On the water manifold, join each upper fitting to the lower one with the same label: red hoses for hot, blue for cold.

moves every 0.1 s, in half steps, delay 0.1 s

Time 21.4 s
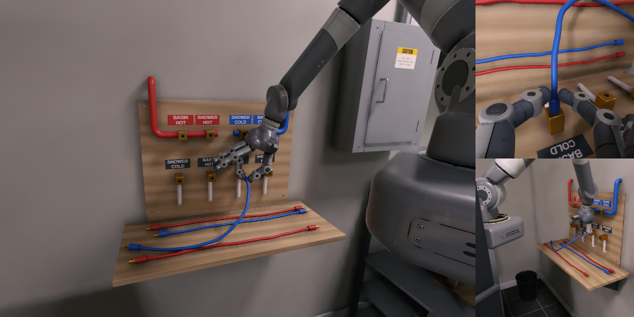C514 R512565438464593503409466478010t500482676i530618662m500516678r470619661e589429392

R504492499t500499500
R503486495500498500500m500499500
R498482488500494497500
R487480485500488497500
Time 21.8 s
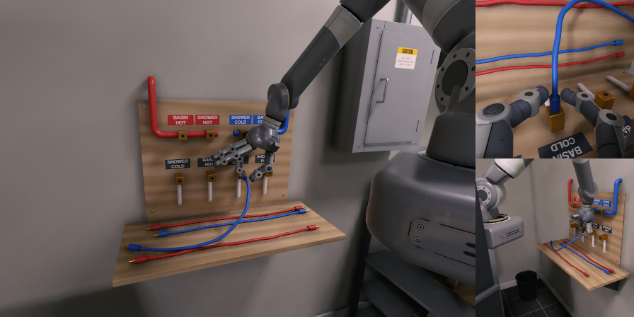C514 R513563438464593503409466477015t500479676i530625657m500519678r470625657e589428391

R475484480502482496500
R462492474502478493500
R447498469502474490500
R431508465505468490500
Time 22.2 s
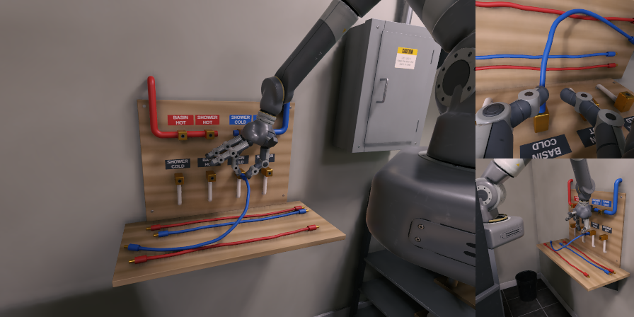C514 R508560433468595500411470465015t500479676i530625657m500518678r470625657e586426389

R424514463507466489500
R418518459507466489500
R415520459508464491500
R417524458508464491500
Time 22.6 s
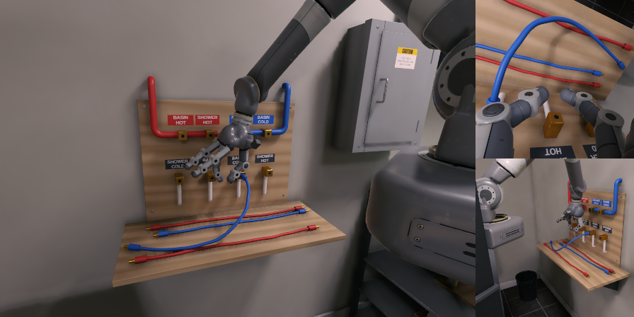C514 R492563425476597497421478443015t500479676i530625657m500518678r470625657e571428391

R416528456508466491500
R416532456509466492500
R414534455509466492500
R416538453509466495500
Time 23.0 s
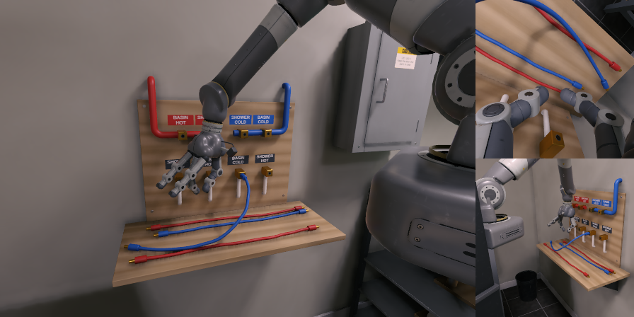C514 R473569416483599497438487423015t500479676i530625657m500518678r470625657e553435391

R416542453510464497500
R416544453512464495500
R417544452512466495500
R421542454510468497500
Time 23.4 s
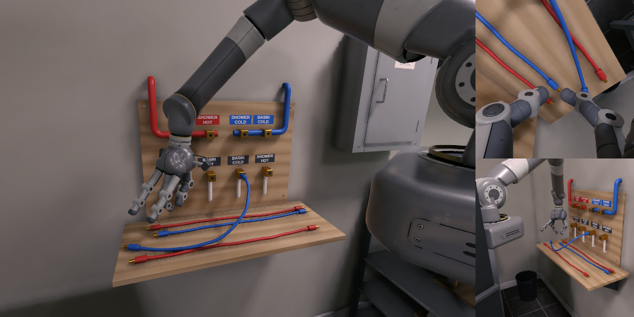C514 R455578406489599500461496408015t500479676i530625657m500518678r470625657e534444387

R428538459510470497500
R440532467507474496500
R454524474506480498500
R467516483504486499500
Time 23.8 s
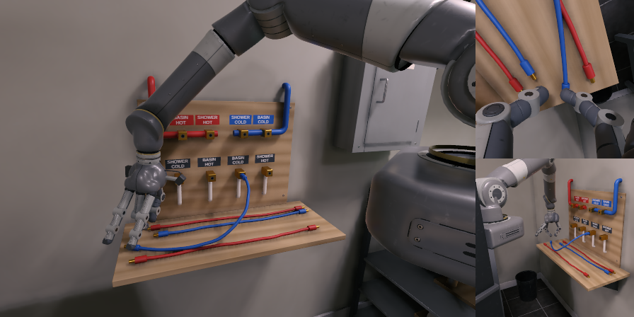C514 R439587397492600504483503401015t500479676i530625657m500518678r470625657e520455382

R480510488503492500500
hold
hold
hold
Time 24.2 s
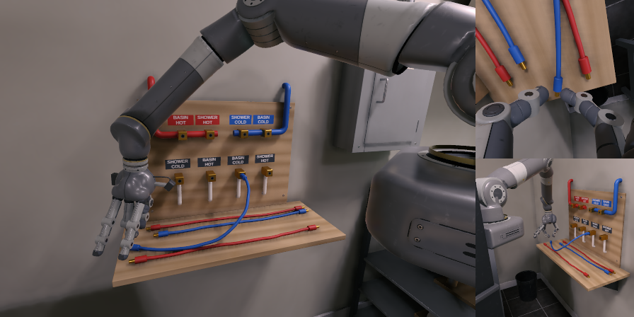C514 R434590394492600506490505401015t500479676i530625657m500518678r470625657e515459379

R500500500
hold
hold
R502508499
R505518496
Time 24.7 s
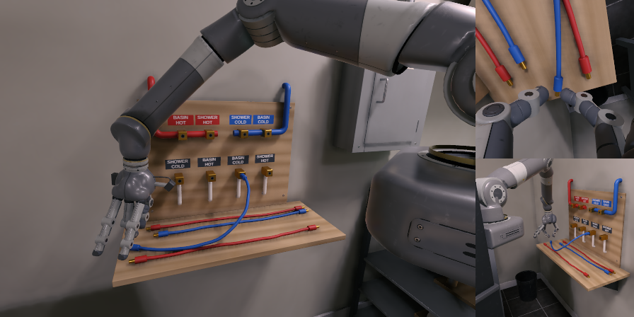C514 R434590394492599506490505401015t500479676i530625657m500518678r470625657e515459379

R506532495500502500500
R508542494
R506544495
R505538496
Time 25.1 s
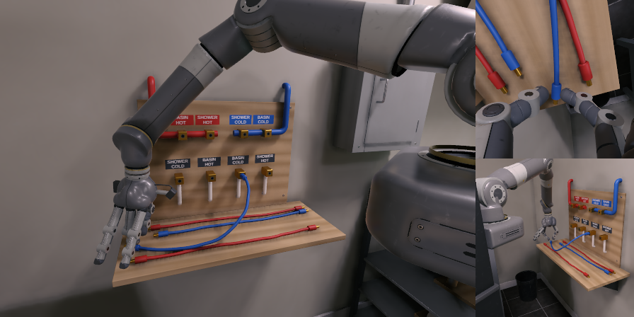C514 R435596393492600506489505401015t500479676i530625657m500518678r470625657e514462379

R502524499
R503514500t500504500m500496500
R500510503m500495500
R498510501t500504500m500495500
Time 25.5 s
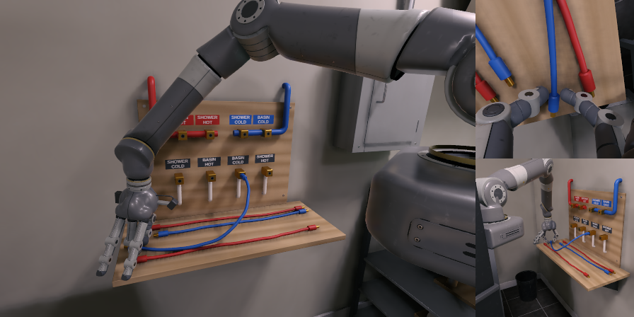C514 R435602392492600506489505401014t500480676i530625657m500517678r470625657e512466379

R500508500t500504500m500495500
Rt500500501m500500501
R501506502500502500500t500511496i500498502m500483493r500497503
Rt500523489i500494505m500467482r500493506
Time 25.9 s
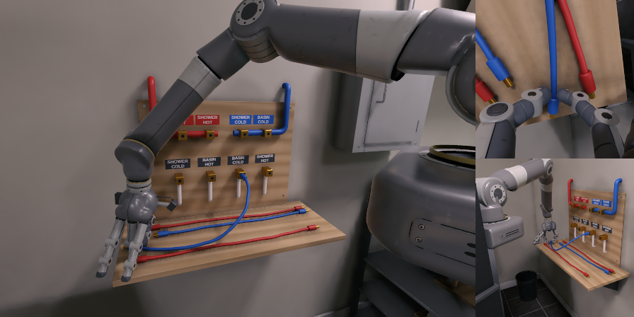C514 R435603392492599506489505401006t500483676i530625657m500513678r470625657e512467379

Rt500531483i500491508m500456471r500493506
Ri500492506r500492506
Ri500492506r500492506
Ri500492506r500492506
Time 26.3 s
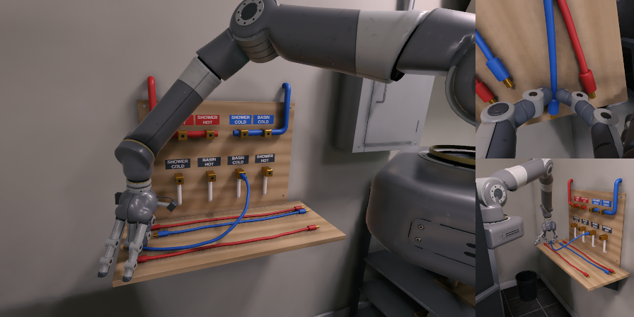C514 R435603392492599506488505401003t500485675i530617664m500511677r470617663e512467379

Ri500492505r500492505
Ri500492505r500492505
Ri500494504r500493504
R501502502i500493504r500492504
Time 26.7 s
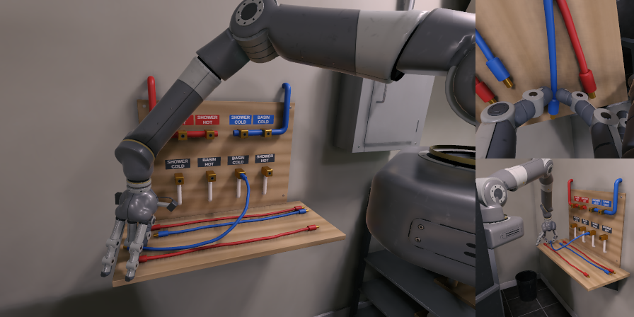C514 R435603392492599506488505401003t500485675i530607671m500511677r470607670e512467379

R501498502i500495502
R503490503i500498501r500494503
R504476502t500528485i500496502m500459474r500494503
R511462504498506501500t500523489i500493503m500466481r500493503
